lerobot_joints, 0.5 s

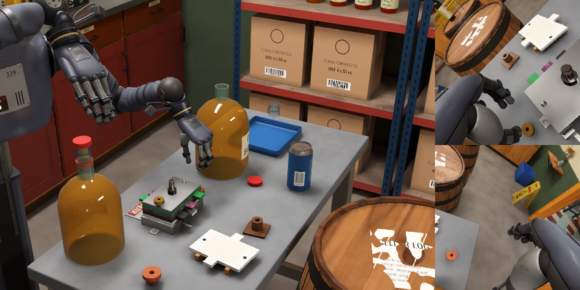R joints 116 13 -80 96 -100 98 -99, 494 34 459, 0 0 -100, 100 0 0, 96, tips 15 -12 123, 21 106 124, 4 106 125, -13 107 122, -28 104 102. L joints -25 35 33 131 42 -79 8, 365 422 119, 0 0 -100, -99 -11 0, 36, tips 15 -21 124, 24 -72 125, 7 -73 125, -10 -40 66, -21 -39 60. Torso joints 817. Camera 1517 -562 987, -65 60 -47, 68 73 0
{"right_j1.pos": 115.8, "right_j2.pos": 13.3, "right_j3.pos": -80.0, "right_j4.pos": 96.2, "right_j5.pos": -100.1, "right_j6.pos": 98.4, "right_j7.pos": -98.8, "right_grip.pos": 100, "right_thumb_x.pos": 14.9, "right_thumb_y.pos": -12.0, "right_thumb_z.pos": 123.1, "right_index_x.pos": 21.1, "right_index_y.pos": 105.6, "right_index_z.pos": 124.2, "right_middle_x.pos": 3.9, "right_middle_y.pos": 106.3, "right_middle_z.pos": 125.3, "right_ring_x.pos": -12.6, "right_ring_y.pos": 106.7, "right_ring_z.pos": 121.6, "right_little_x.pos": -28.2, "right_little_y.pos": 104.3, "right_little_z.pos": 102.2, "left_j1.pos": -24.8, "left_j2.pos": 34.8, "left_j3.pos": 33.2, "left_j4.pos": 131.3, "left_j5.pos": 42.2, "left_j6.pos": -79.3, "left_j7.pos": 8.0, "left_grip.pos": 37, "left_thumb_x.pos": 15.1, "left_thumb_y.pos": -21.3, "left_thumb_z.pos": 124.2, "left_index_x.pos": 23.6, "left_index_y.pos": -71.8, "left_index_z.pos": 125.0, "left_middle_x.pos": 6.6, "left_middle_y.pos": -72.6, "left_middle_z.pos": 125.4, "left_ring_x.pos": -9.8, "left_ring_y.pos": -40.2, "left_ring_z.pos": 65.6, "left_little_x.pos": -21.4, "left_little_y.pos": -38.9, "left_little_z.pos": 59.7, "t1.pos": 817.5}

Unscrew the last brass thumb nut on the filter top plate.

{"right_j1.pos": 115.8, "right_j2.pos": 13.3, "right_j3.pos": -80.0, "right_j4.pos": 96.2, "right_j5.pos": -100.1, "right_j6.pos": 98.4, "right_j7.pos": -98.8, "right_grip.pos": 100, "right_thumb_x.pos": 14.9, "right_thumb_y.pos": -12.0, "right_thumb_z.pos": 123.1, "right_index_x.pos": 21.1, "right_index_y.pos": 105.6, "right_index_z.pos": 124.2, "right_middle_x.pos": 3.9, "right_middle_y.pos": 106.3, "right_middle_z.pos": 125.3, "right_ring_x.pos": -12.6, "right_ring_y.pos": 106.7, "right_ring_z.pos": 121.6, "right_little_x.pos": -28.2, "right_little_y.pos": 104.3, "right_little_z.pos": 102.2, "left_j1.pos": -22.6, "left_j2.pos": 42.6, "left_j3.pos": 31.3, "left_j4.pos": 130.2, "left_j5.pos": 58.0, "left_j6.pos": -79.1, "left_j7.pos": -5.1, "left_grip.pos": 38, "left_thumb_x.pos": 15.2, "left_thumb_y.pos": -21.1, "left_thumb_z.pos": 124.2, "left_index_x.pos": 23.5, "left_index_y.pos": -71.9, "left_index_z.pos": 125.0, "left_middle_x.pos": 6.5, "left_middle_y.pos": -72.6, "left_middle_z.pos": 125.3, "left_ring_x.pos": -9.9, "left_ring_y.pos": -40.1, "left_ring_z.pos": 65.5, "left_little_x.pos": -20.8, "left_little_y.pos": -38.9, "left_little_z.pos": 58.9, "t1.pos": 817.5}
